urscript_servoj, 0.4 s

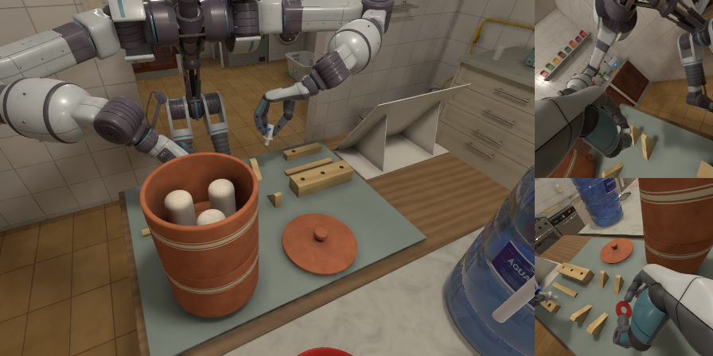R joints 101 60 -84 120 94 -51 57, 578 -76 141, -47 54 -70, 88 31 -36, 17, tips 25 31 134, 26 82 135, 9 55 81. L joints 126 72 -109 127 -44 49 94, 490 154 175, 13 -33 -93, 41 88 -25, 6, tips 24 -44 152, 29 -65 153, 5 -75 154. Torso joints 462. Base. Camera 1247 -149 656, -71 28 -64, 35 94 2
servoj([1.7655, 1.0515, -1.4677, 2.0957, 1.6435, -0.8873, 0.9871]) # right
rq_move(218) # right
set_thumb([0.025, 0.031, 0.134]) # right
set_index([0.026, 0.082, 0.135]) # right
set_middle([0.009, 0.055, 0.081]) # right
servoj([2.2023, 1.2555, -1.9070, 2.2162, -0.7600, 0.8615, 1.6423]) # left
rq_move(243) # left
set_thumb([0.024, -0.044, 0.152]) # left
set_index([0.029, -0.065, 0.153]) # left
set_middle([0.005, -0.075, 0.154]) # left
set_torso([0.462])
set_base([0.000, 0.000, 0.0000])

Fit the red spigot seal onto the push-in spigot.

servoj([1.7145, 1.0913, -1.4120, 2.0593, 1.8822, -0.8627, 1.0386]) # right
rq_move(252) # right
set_thumb([0.024, 0.034, 0.132]) # right
set_index([0.027, 0.077, 0.134]) # right
servoj([2.1168, 1.2228, -1.8144, 2.2277, -0.6984, 0.7855, 1.3380]) # left
rq_move(255) # left
set_thumb([0.025, -0.065, 0.145]) # left
set_index([0.029, -0.051, 0.148]) # left
set_middle([0.006, -0.064, 0.150]) # left
set_base([0.000, 0.000, 0.0006])
